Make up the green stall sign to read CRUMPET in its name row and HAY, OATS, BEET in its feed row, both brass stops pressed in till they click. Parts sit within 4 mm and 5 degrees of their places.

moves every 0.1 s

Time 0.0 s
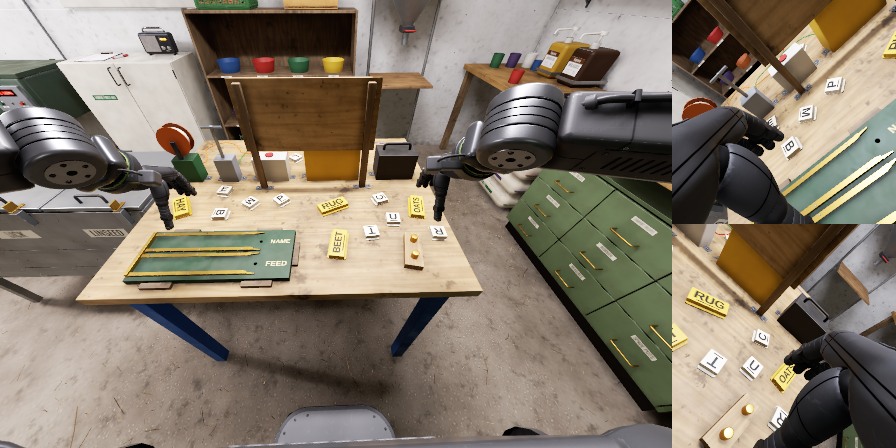C548 R544575333500600500497500600081t513490603i518589604m503590605r489590602l476588586e610526270 L419580333500600500503500400081t513510603i518411604m503410605r489410602l476412586e380518248

R500499499 L500499499
L507506497
L518515494
L533529490
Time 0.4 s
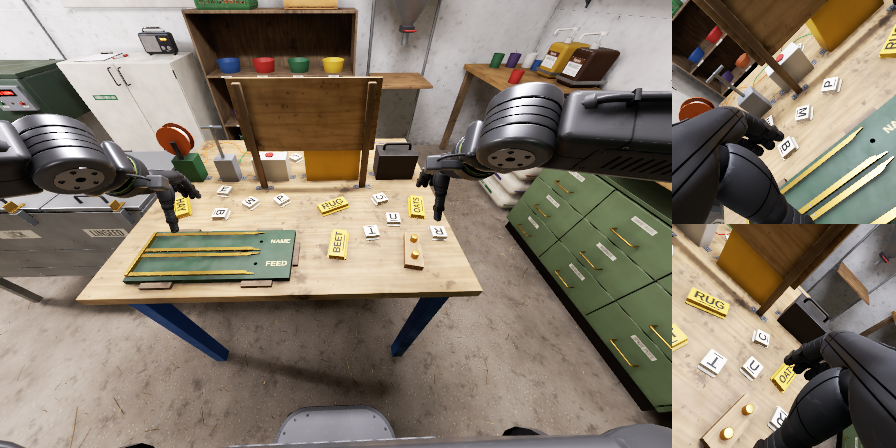C548 R544574333500600500497500600081t513490603i518589604m503590605r489590602l476588586e610525271 L422583333500600500503500400081t513510603i518411604m503410605r489410602l476412586e381517249

R501500499 L546540486
L549543485
L544538486
L531527490
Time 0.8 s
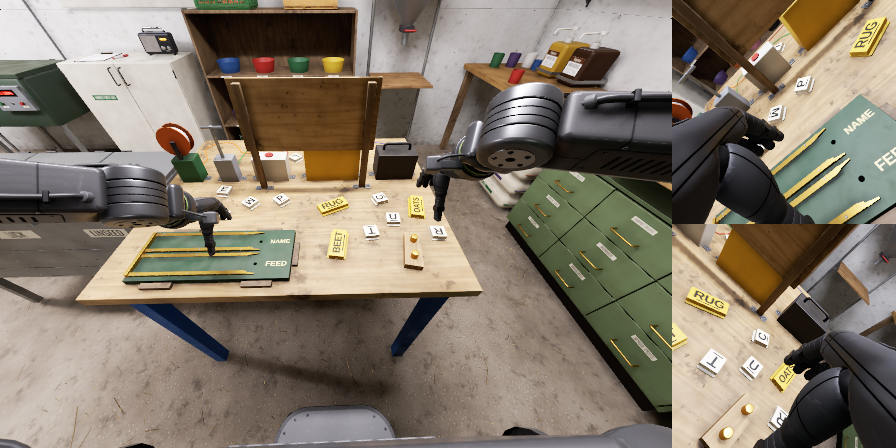C548 R544575333500600500497500600081t513490603i518589604m503590605r489590602l476588586e610525270 L436596328499600500503500400081t513510603i518411604m503410605r489410602l476412586e386515260

hold
hold
hold
hold
hold
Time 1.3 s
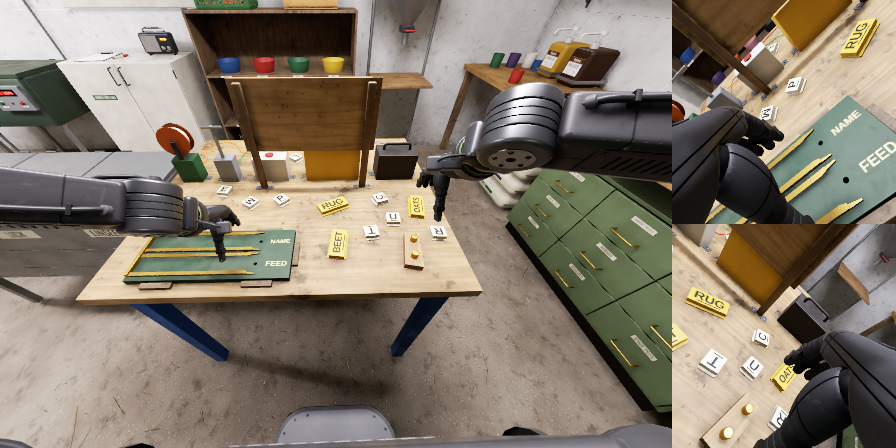C548 R544575333500600500497500600081t513490603i518589604m503590605r489590602l476588586e610526270 L439598328500600500503500400081t513510603i518411604m503410605r489410602l476412586e388516264

hold
hold
hold
L500499498
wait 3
B500501499
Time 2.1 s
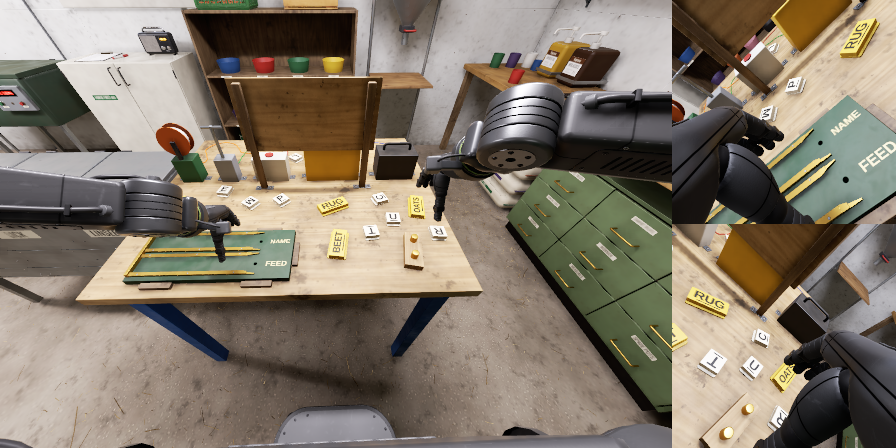C548 R544575333500600500497500600081t513490603i518589604m503590605r489590602l476588586e610526270 L439598327500600500503500400081t513510603i518411604m503410605r489410602l476412586e388516263

B502505493
B505514483
B509524471
B512533459
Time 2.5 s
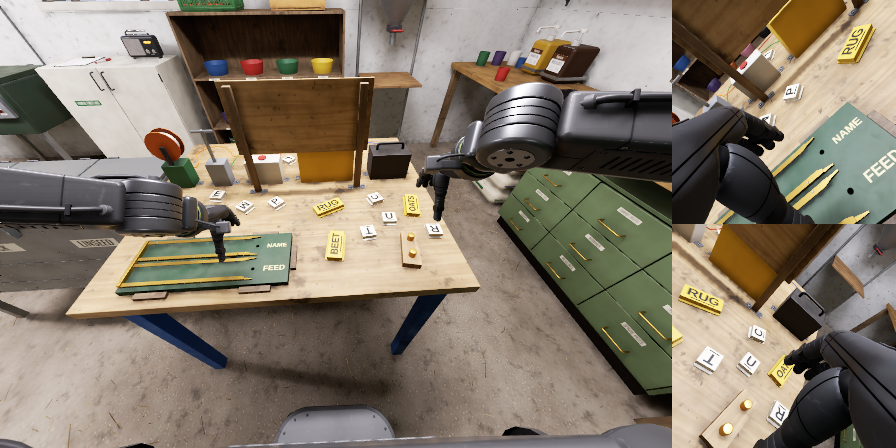C547 R543575333500600500497500600081t513490603i518589604m503590605r489590602l476588586e609526272 L439598328500600500503500400081t513510603i518411604m503410605r489410602l476412586e387516262

B516541448
B519549439
B522554432
B524558426
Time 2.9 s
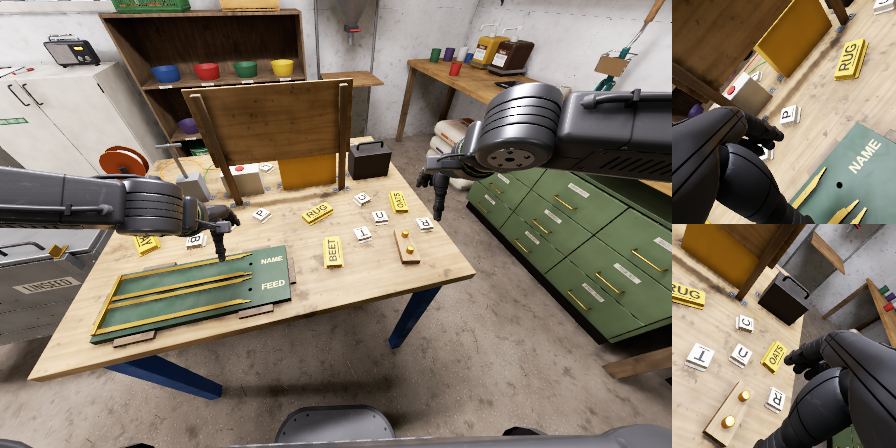C547 R544575333500600500497500600081t513490603i518589604m503590605r489590602l476588586e611526273 L439598328500600500503500400081t513510603i518411604m503410605r489410602l476412586e389516260

B526562422
B527564419
B528564418
B527563420
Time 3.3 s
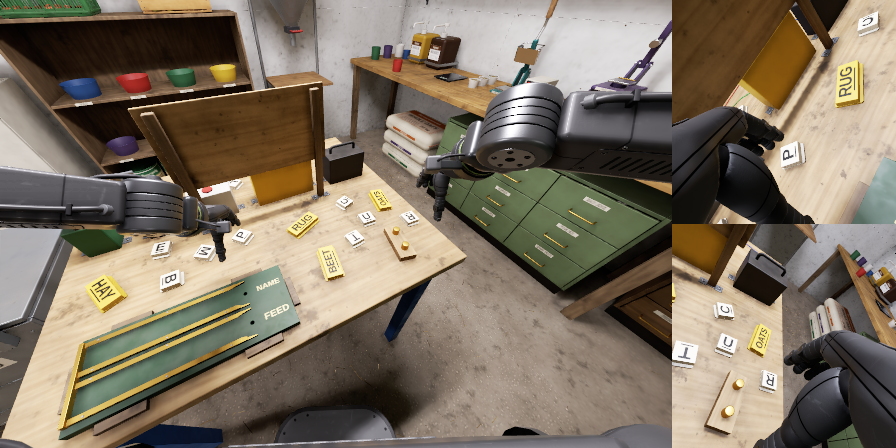C547 R544575333500600500497500600081t513490603i518589604m503590605r489590602l476588586e612526273 L439598328500600500503500400081t513510603i518411604m503410605r489410602l476412586e390516260

B525561423
B523557428
B521552434
B518545443
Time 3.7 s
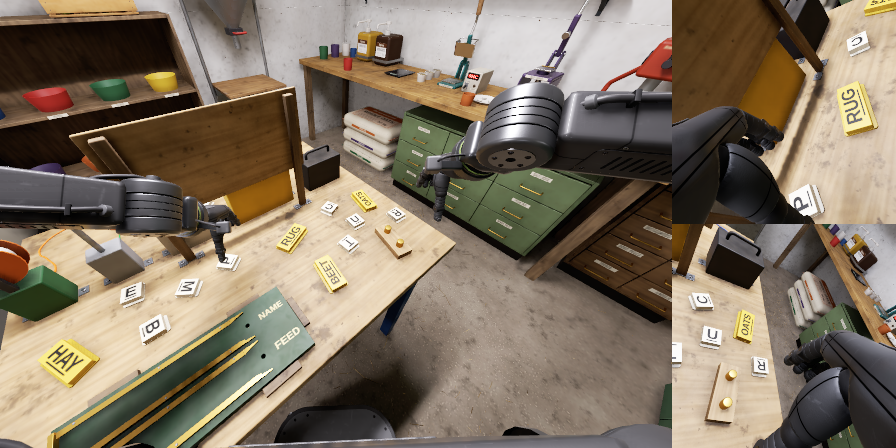C548 R544574333500600500497500600081t513490603i518589604m503590605r489590602l476588586e612526272 L439598327500600500503500400081t513510603i518411604m503410605r489410602l476412586e390516261

B515537453
B511529463
B508520474
B504511487
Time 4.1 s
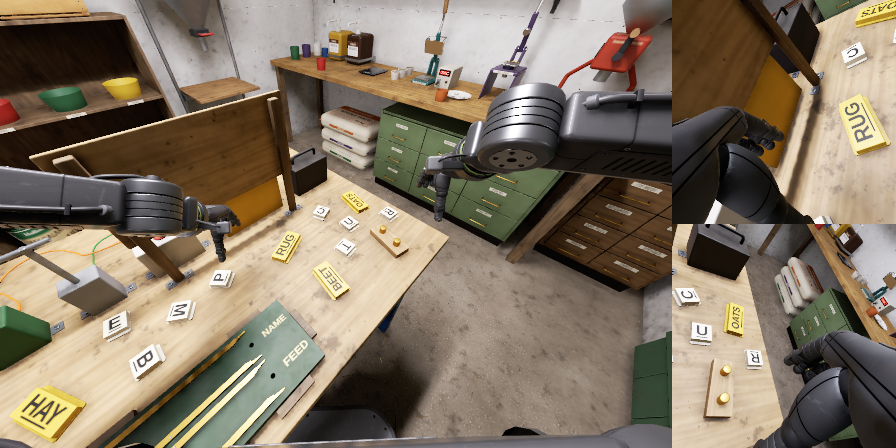C548 R544575332500600500497500600081t513490603i518589604m503590605r489590602l476588586e611526270 L440598327500600500503500400081t513510603i518411604m503410605r489410602l476412586e389516262

hold
hold
hold
hold
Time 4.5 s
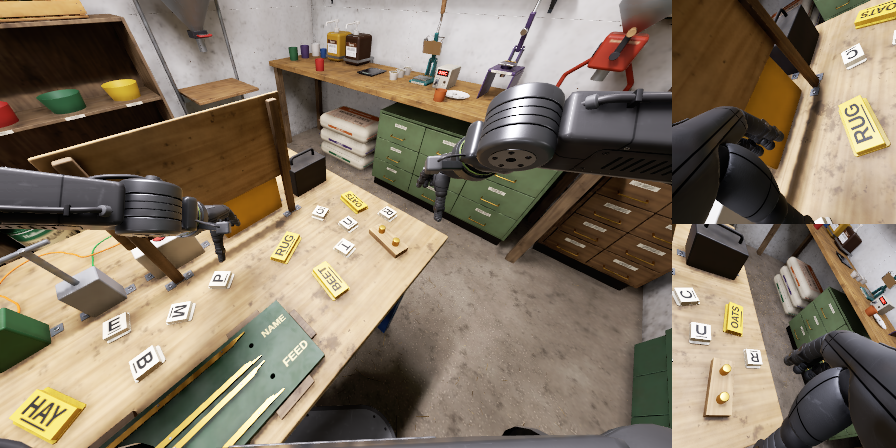C548 R544575333500600500497500600081t513490603i518589604m503590605r489590602l476588586e610526271 L439598327500600500503500400081t513510603i518411604m503410605r489410602l476412586e387516264

hold
hold
hold
hold
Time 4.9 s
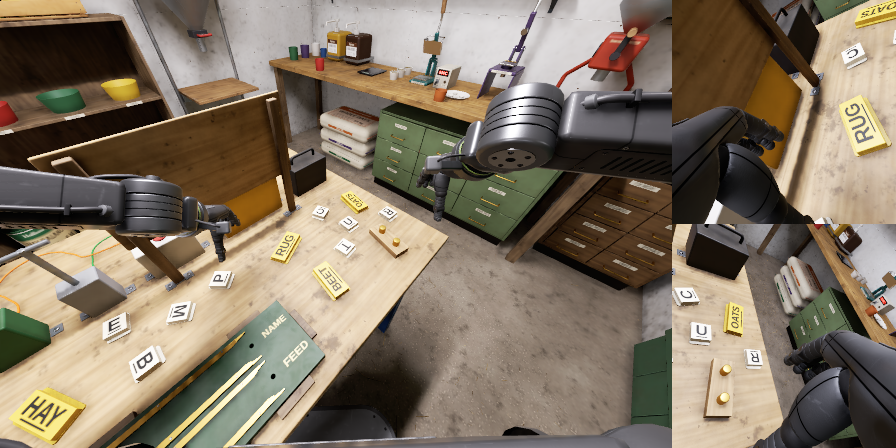C548 R544575333500600500497500600081t513490603i518589604m503590605r489590602l476588586e610526270 L439598327500600500503500400081t513510603i518411604m503410605r489410602l476412586e388516263

hold
Lr500502500
Li501500500m501500500r500521501l501508504
Li502500500r501546487l503534504
Lm502500500r502549465l506552486
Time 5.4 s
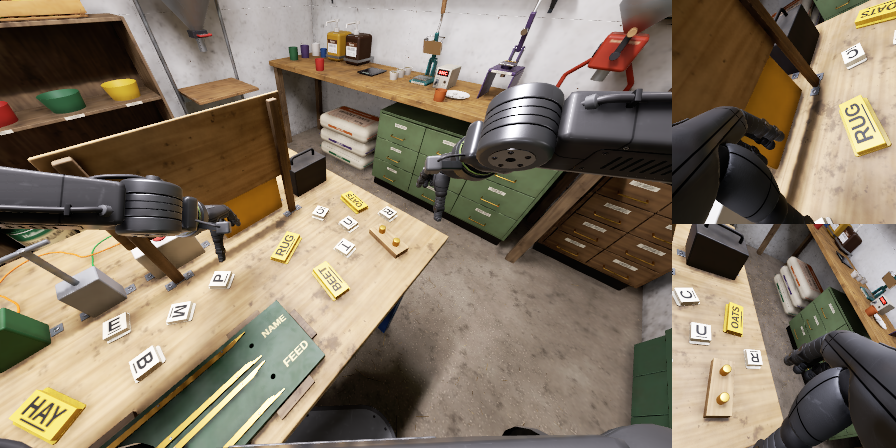C548 R544575333500600500497500600081t513490603i518589604m503590605r489590602l476588586e610526270 L439598327500600500503500400081t513510603i519411604m504410605r490435601l478426591e388516263

Lr502531455l505542464
Ll502519464
Ll501503480
Lr500500496
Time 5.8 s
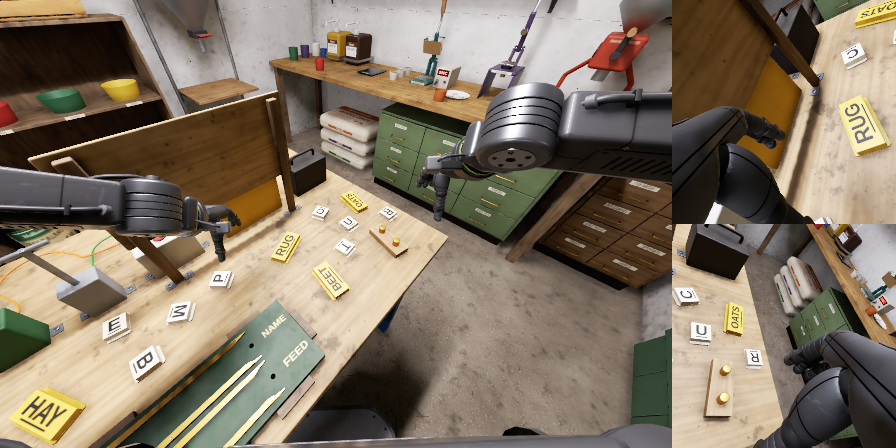C548 R544575333500600500497500600081t513490603i518589604m503590605r489590602l476588586e610526270 L439598327500600500503500400081t513511603i520411604m505410605r492466558l482468555e388516263

R500502502500501500500t500503501i500497501m500497500r500497500l500498501 L498500497500502500500t500497501i500506501m500503500l500499496
R500511512500506500500t500509501i500491501m500491500r500491500l500494503 L493499489500509500500t500491501i500512501m500509500l500499497
R499524525501512500500t500512501i500488501m500488500r500488500l500492504 L485499478500519500500t500489501i500514501m500512500
R498539541501519500500t500512500i500489500m500488500r500488500 L476500464500531500500t500488500i500505500m500512500
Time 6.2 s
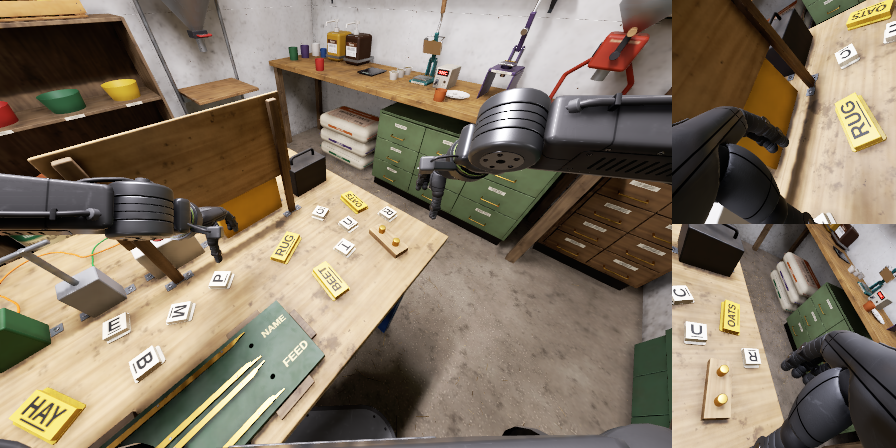C548 R544578336500600499503501600070t513498605i518580606m503581605r490581602l476582589e608526273 L437598325500600500495500400069t513502605i520423606m505419605r492466555l482467550e384518259

R497550553501525500500t500508501i500497500m500498500r500495500l501495502e462506548 L471501456500540500500t500496500i500504500m500505500
R497557561501528500500t502531496i500485499m500492499r500497500l501495502e454512554 L473501457500541499500t500498500i500499500m500501500
R498560565501530500500t500504500i500499500m500499500e448519555 L481501468501537499500t500487500i500507500m500507500r500500499l500500499
R499562567501531500500t501520496i500487499m500491499l500498501e444529554 L496504492501526499500t500497500i500501500m500502500r500500501l500501500e497503491
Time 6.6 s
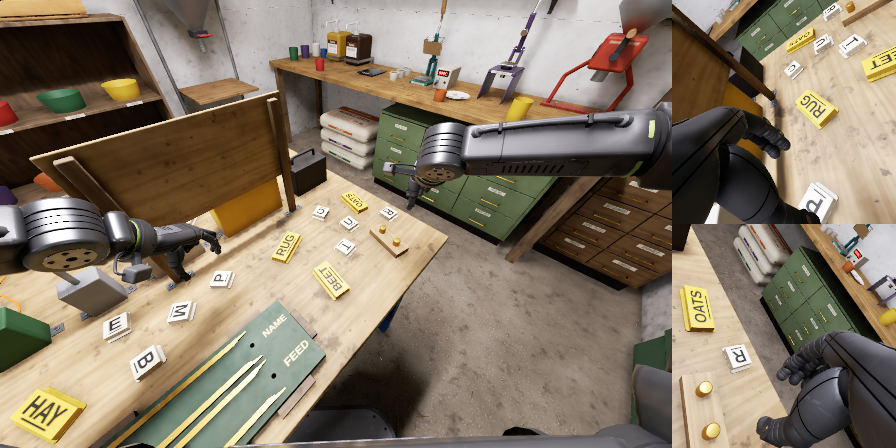C547 R543594355500600499531501595038t513520604i518568605m503573605r490575602l477576591e596529290 L429599312500600499453499412056t513494605i520426606m505426605r492466555l482467550e378520239

R500563567501531500500t499485500i500506500m500501500e440538551 L511508517501516500500t500485499i500507500m500508499r500500499l500500499e502504527
R499562566501530500500e436546546 L526512541500506501500t500505500i500498500m500498500r500500501l500500501e518492563
R498559562502528500500 L539515557500499501500e535484584
R499550551502523500500 L549517566500496500500t500508500e544492592
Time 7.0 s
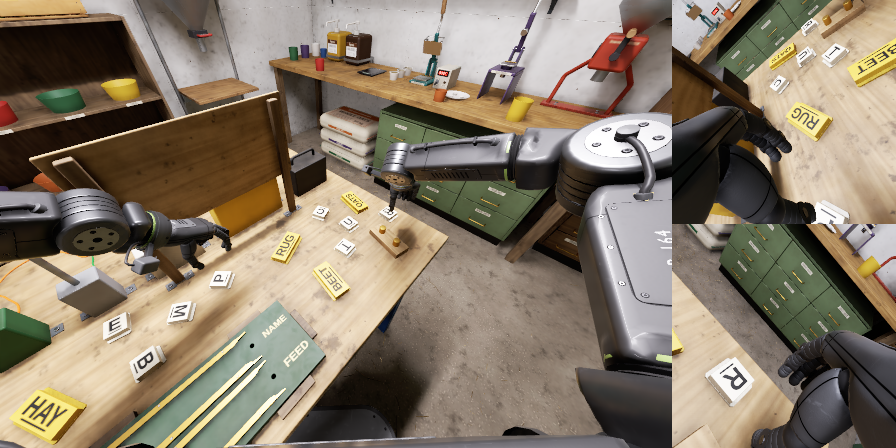C548 R543615376500600498561501579054t512507604i518573606m503573605r490575602l477576592e576542305 L434602321499600500443499418051t513492605i520428606m505428605r492466556l482467550e382519252

R499538537502517500500t500498500 L556518570500495499500e545508589
R500522521502510500500 L557518571501494498500e542524581
R500510509 L555518571501494498500e544531573
L554518571502493499500l500500499e544539566
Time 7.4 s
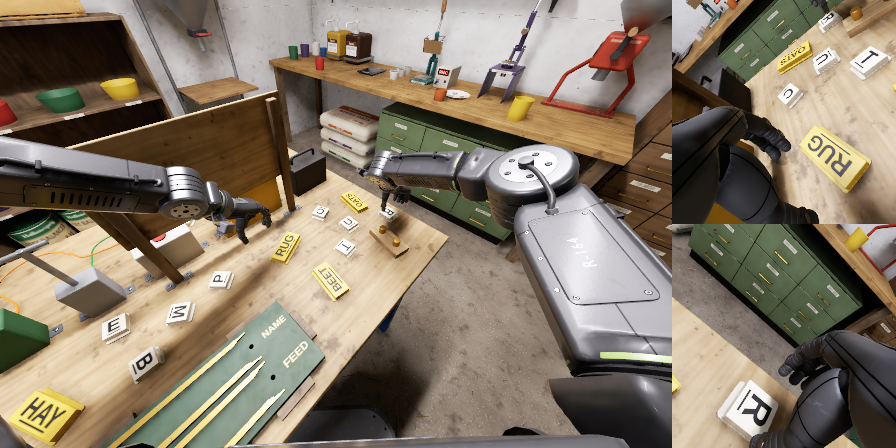C548 R542624385499600500572501569056t512505604i518574605m503574605r490575602l477576592e564552309 L451608344499600499448498415055t513495605i520427606m505426605r492466556l482467551e396522279

L548516563502494499500e536545553
L534510543e523537534
L518505522
L506501507501498499500
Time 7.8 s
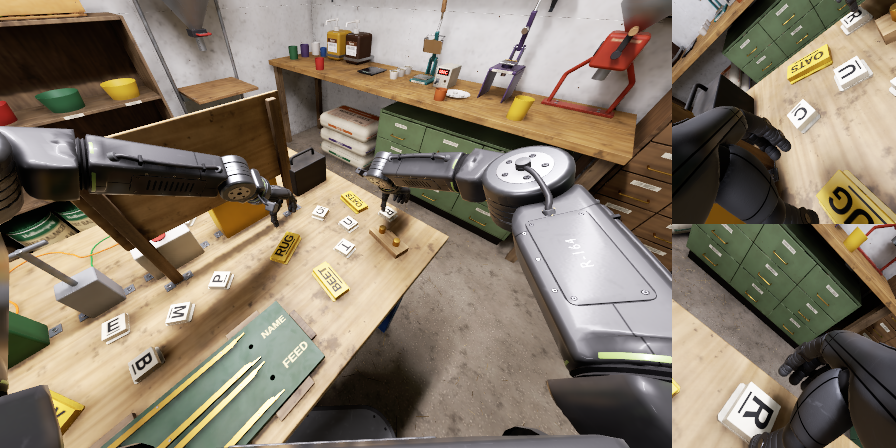C548 R542625386500600500572500569056t512505604i518574605m503574605r490575602l477576592e564552308 L463612360499600499452499412056t513495605i520427606m505426605r492466556l482467550e405533292

L502499500501499499500
hold
hold
hold
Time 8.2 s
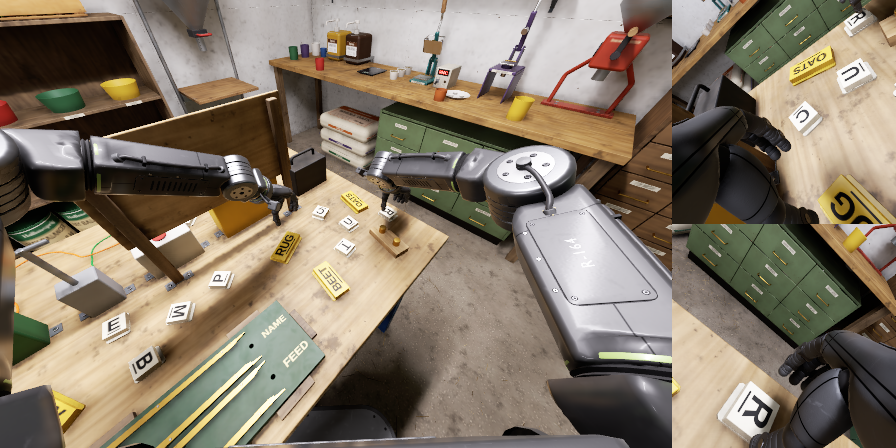C548 R542624386500600500572500569056t512505604i518574605m503574605r490575602l477576592e564552309 L464612361500600500452500412056t513495605i520427606m505426605r492466556l482467550e405533292

hold
hold
hold
R501499498 L492501486500501500500
L481503471500502500500
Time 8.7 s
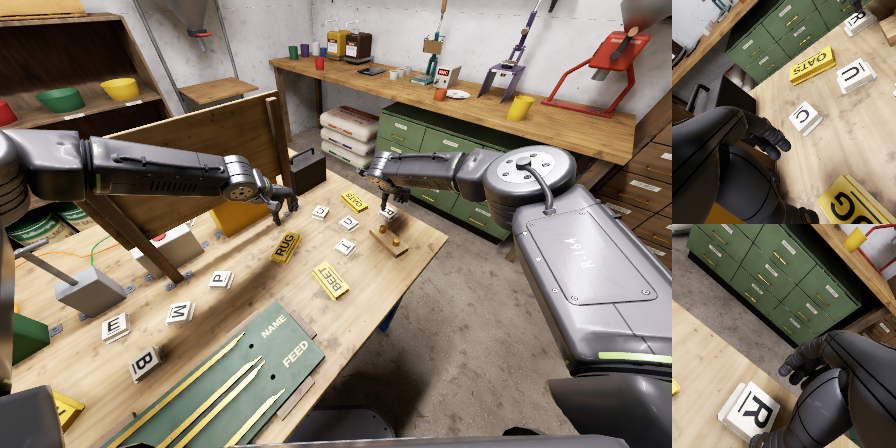C548 R542624386500600500572500569056t512505604i518574605m503574605r490575602l477576592e564552309 L463612360500600500452500412056t513495605i520427606m505426605r492466556l482467550e404533292

L466505452500503500500
L456506439500504500500
L450507430500505500500e450496446
L448508426499505500500e453494439
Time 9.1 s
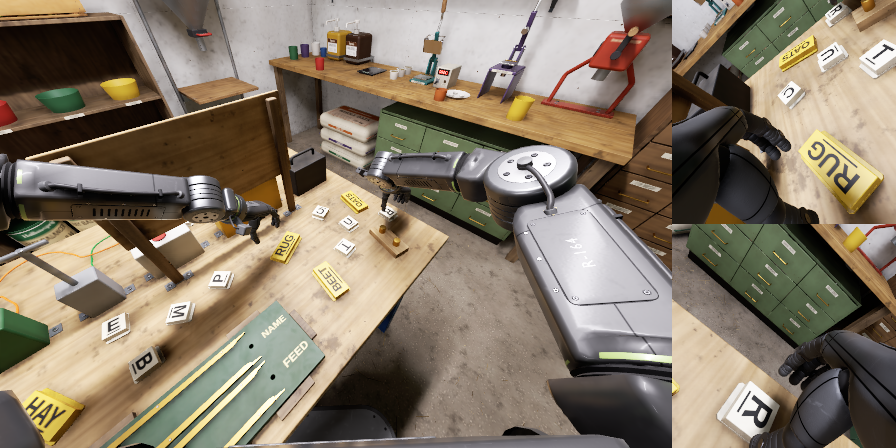C548 R543624386500600500572500569056t512505604i518574605m503574605r490575602l477576592e564552309 L450614343500600501449501414056t513495605i520427606m505426605r492466556l482467550e390533279

L448508425499505500500e455500430
L449509425499505500500e456511421
L453508430499505500500e462519418
L460508436499505500500e477505429
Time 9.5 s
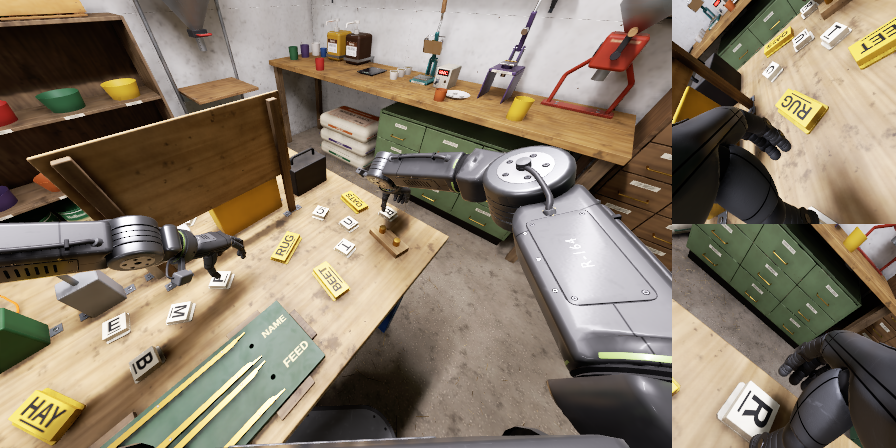C548 R543625386500600500572500569056t512505604i518574605m503574605r490575602l477576592e564552309 L434617323500600501445501416056t513495605i520427606m505426605r492466556l482467550e374536254

L464508439498506500500e498472450
L460508437498505500500e520435472
L455506437499504501500e534420490
L457504443
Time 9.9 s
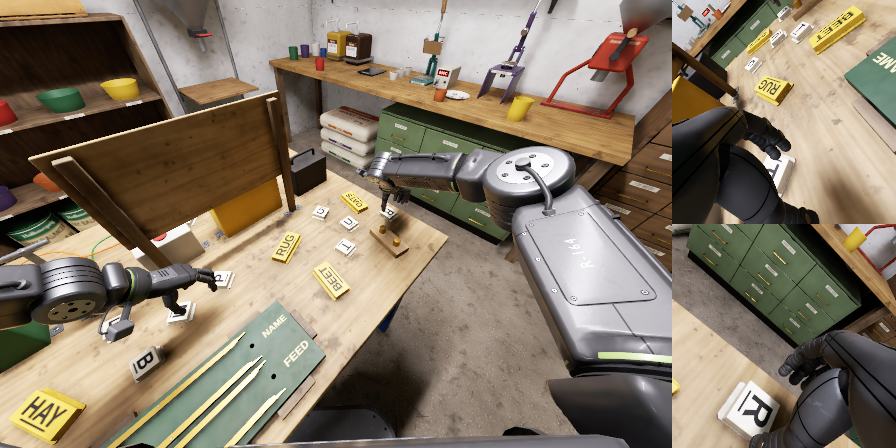C548 R543625386500600500572500569056t512505604i518574605m503574605r490575602l477576592e564552309 L420620301501600501439501421056t513495605i520427606m505426605r492466556l482467550e376523240

L466502455500501501500
L480501473499501501500
L490500487
hold
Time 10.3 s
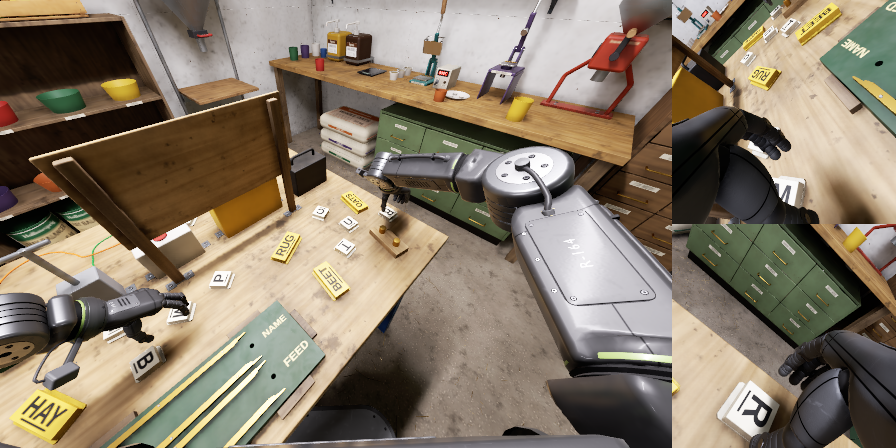C548 R543625386500600500572500569056t512505604i518574605m503574605r490575602l477576592e564552309 L411621290501600501438501421056t513495605i520427606m505426605r492466556l482467550e383512241

hold
R501499499
hold
L501500499
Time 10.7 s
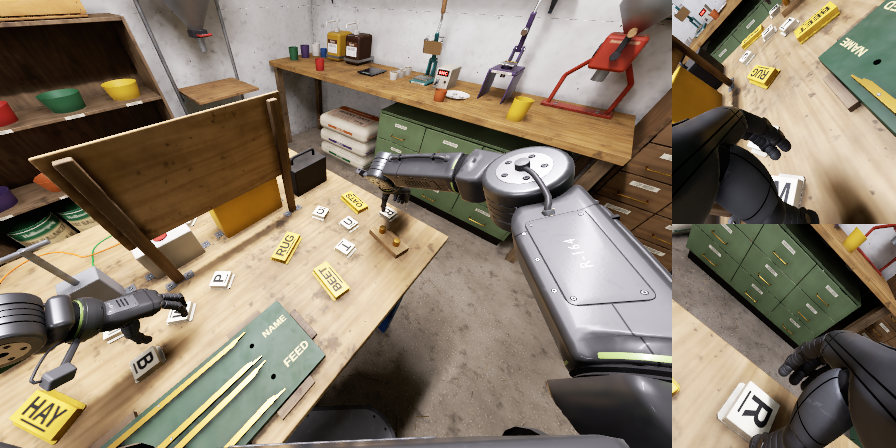C548 R543625386500600500572500569056t512505604i518574605m503574605r490575602l477576592e564552309 L411621290500600500438500422056t513495605i520427606m505426605r492466556l482467550e383511241

L502502501500498500500
L504504505500496500500
L507507510500494500500
L512508516500494499500e471550473
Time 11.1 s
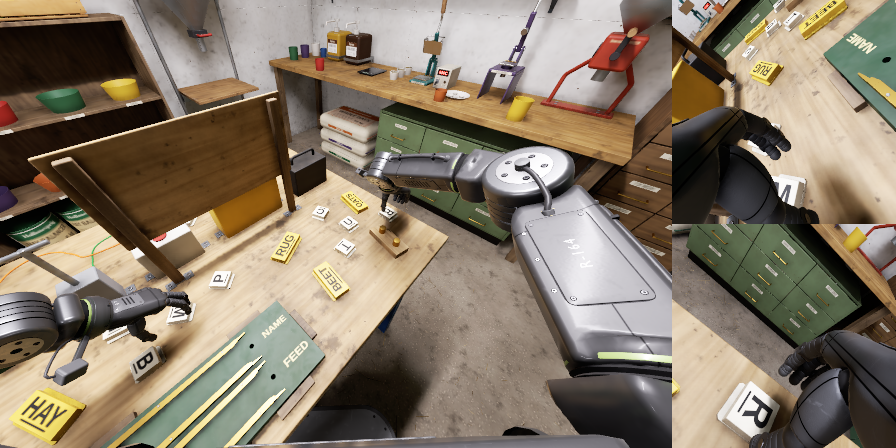C548 R543625386500600500572500569056t512505604i518574605m503574605r490575602l477576592e564552309 L412622292500600500441500419056t513495605i520427606m505426605r492466556l482467550e380516237

L520508522500493498500e468565475
L528505529499494498500e471577485
L536500534e475587494
L543493537e482592507
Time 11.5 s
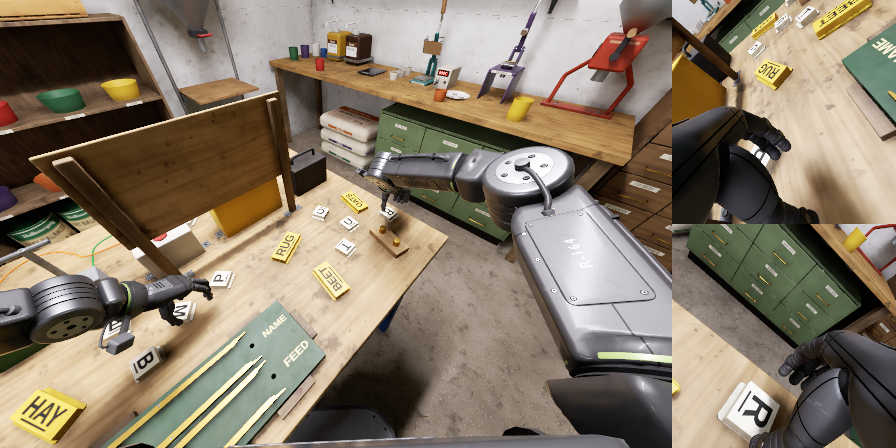C548 R543625386500600500572500569056t512505604i518574605m503574605r490575602l477576592e564552309 L421624302503600499447500415056t513495605i520427606m505426605r492466556l482467550e370539231

L547485537
L547479534501501501500
L543476529501502502500e507563538
L536477522501503502500e510547537
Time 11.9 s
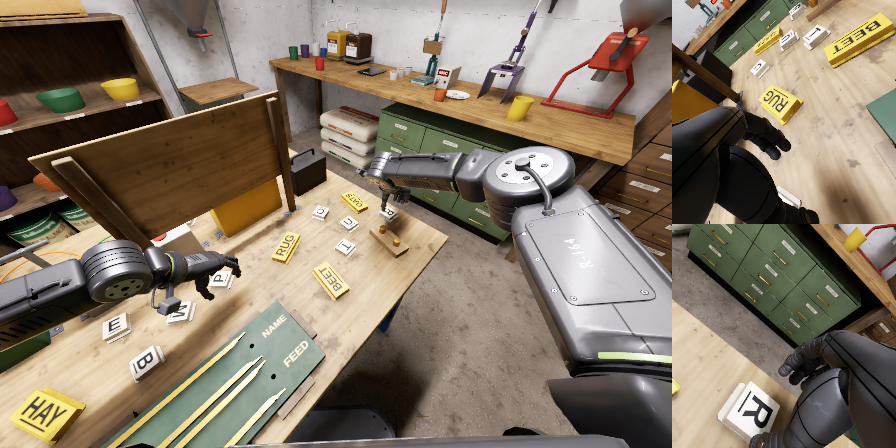C548 R543625386500600500572500569056t512505604i518574605m503574605r490575602l477576592e564552309 L435618312502600499446500416056t513495605i520427606m505426605r492466556l482467550e369565239

L527482514501503502500
L516488507
L508494502
hold
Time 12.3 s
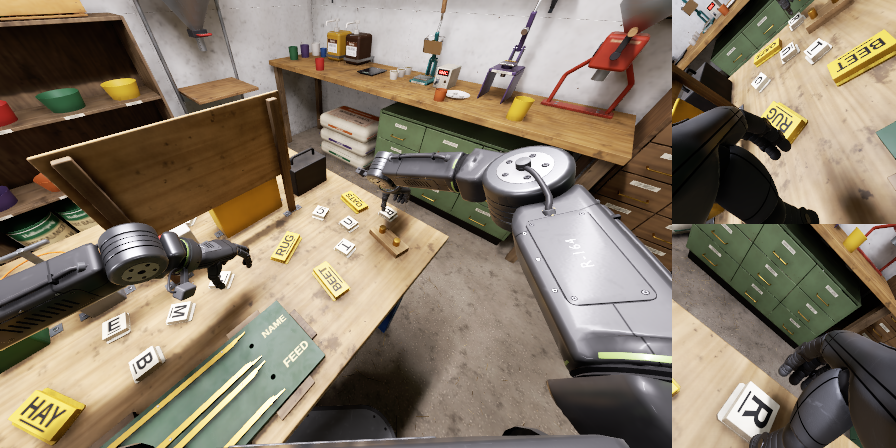C548 R543624386500600500572500569056t512505604i518574605m503574605r490575602l477576592e564552309 L440614315500600500444500417056t513495605i520427606m505426605r492466556l482467550e371572246

hold
hold
L509501513501499501500
L517502528501498501500
L529503548501497501500
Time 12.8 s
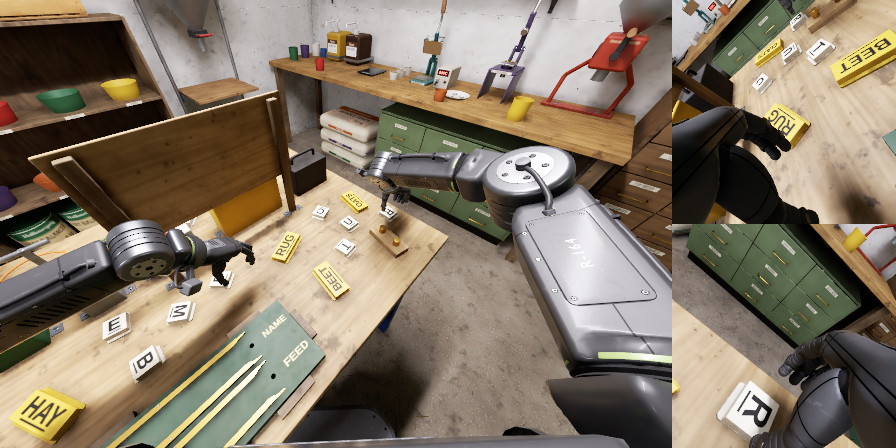C548 R543624386500600500572500569056t512505604i518574605m503574605r490575602l477576592e564552309 L442615319500600500445500417056t513495605i520427606m505426605r492466556l482467550e373576251

L537504562500496500500
L544504571500495500500e552533572
L547504575501495500500e554517571
L547503576501495501500e558507568
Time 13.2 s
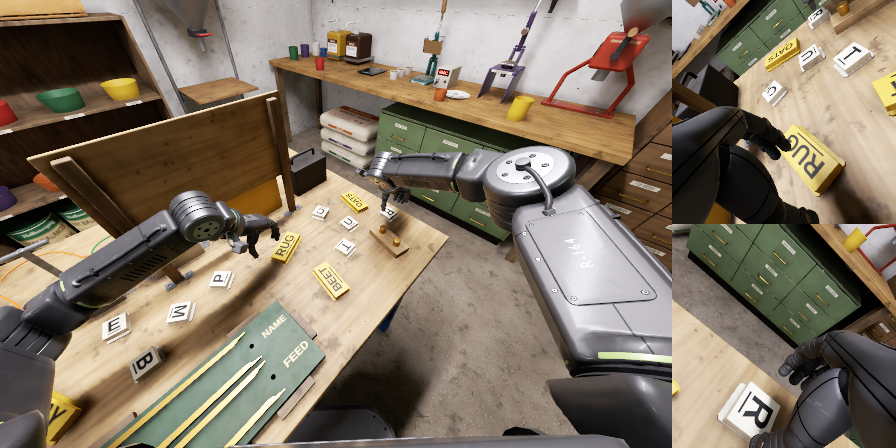C548 R543625386500600500572500569056t512505604i518574605m503574605r490575602l477576592e564552309 L455617340500600499449499414056t513495605i520427606m505426605r492466556l482467550e388588271

L547503577502495501500e562502562
L546503577502495501500
L546504577502494500500
L545506575502494500500
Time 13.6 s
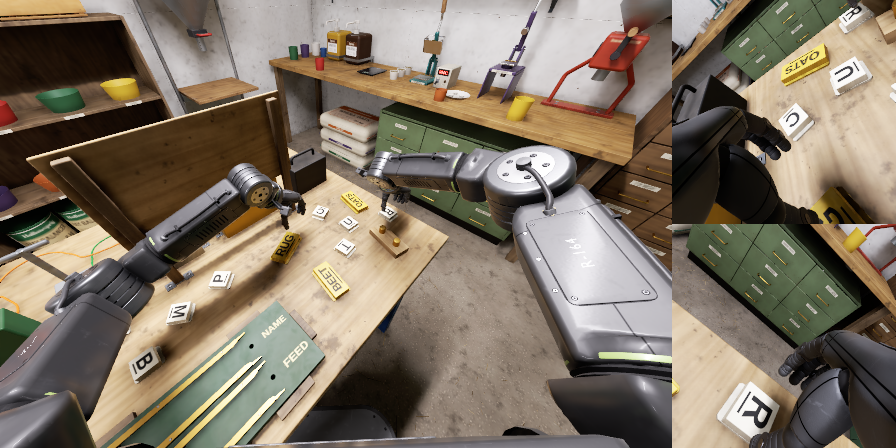C548 R543624386500600500572500569056t512505604i518574605m503574605r490575602l477576592e564552309 L469618365500600499454499411056t513495605i520427606m505426605r492466556l482467550e409588291

L543509571502495500500
L535514557502496500500
L525518541
L513515523
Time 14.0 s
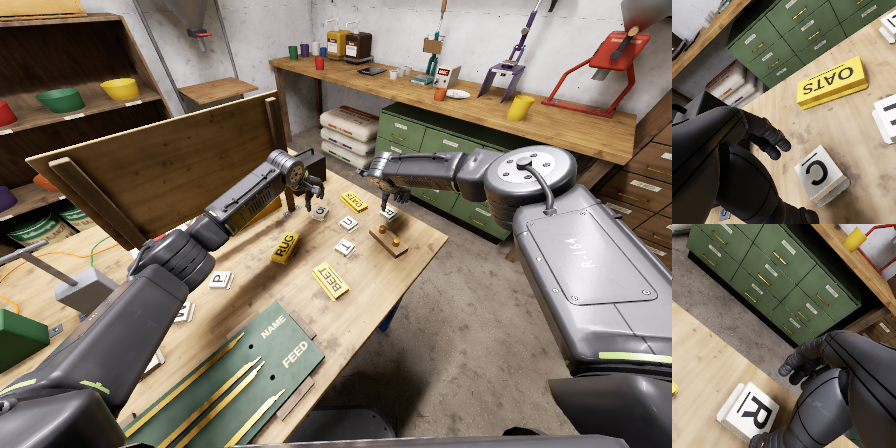C548 R542625386500600500572500569056t512505604i518574605m503574605r490575602l477576592e564552309 L482622385500600499458499409056t513495605i520427606m505426605r492466556l482467550e431584301

hold
hold
L499500500501499500500
hold
